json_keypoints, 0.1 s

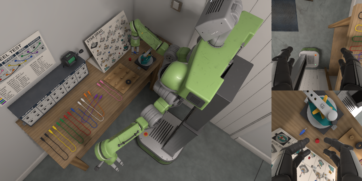R 550 -159 122, 1 0 -100, -68 73 -1, 38, tips 19 -27 147, 18 27 147, -18 27 147, -18 -27 146. L 151 567 190, 1 -1 -100, 100 0 1, 126, tips 18 74 147, 18 -74 147, -18 -74 147, -18 74 147. Base. Camera -26 639 1309, 26 -39 -88, -79 -62 4
{"right": {"points": [548.1, -159.8, 241.9, 569.6, -180.6, 122.1, 529.9, -138.3, 121.7], "thumb": [18.6, -26.7, 146.9], "index": [18.4, 27.2, 146.6], "middle": [-18.4, 27.1, 146.7], "ring": [-18.4, -26.7, 146.3]}, "left": {"points": [150.0, 567.8, 309.6, 223.9, 567.2, 190.2, 77.8, 566.9, 189.1], "thumb": [18.4, 74.0, 146.6], "index": [18.4, -74.1, 146.5], "middle": [-18.4, -74.1, 146.5], "ring": [-18.4, 74.1, 146.5]}, "base": [0.0, 0.0, 0.000]}

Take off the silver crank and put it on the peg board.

{"right": {"points": [510.5, -185.6, 269.8, 537.7, -196.8, 149.9, 484.4, -174.6, 149.6], "thumb": [18.6, -26.1, 146.9], "index": [18.4, 26.9, 146.5], "middle": [-18.4, 26.6, 146.6], "ring": [-18.4, -26.2, 146.2]}, "left": {"points": [149.7, 567.5, 309.9, 223.7, 566.9, 190.5, 77.6, 566.7, 189.3]}}
